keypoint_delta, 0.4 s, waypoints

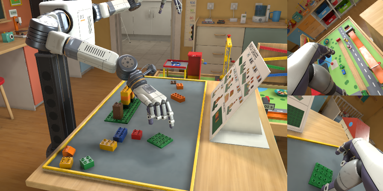R 52 440 770, 17 97 -18, 67 -25 -70, 56, tips 15 -2 125, 15 94 126, 6 44 75, -10 40 66, -21 39 60. L 154 180 1655, 0 100 0, -97 0 25, 96, tips 15 12 123, 21 -106 124, 4 -106 125, -13 -107 122, -28 -104 102. Camera 517, -1 40 91, 100 1 0

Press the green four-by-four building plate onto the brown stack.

R518500473468489529454526553t500511492i500490488m500500500r500500500l500500499 L500500500
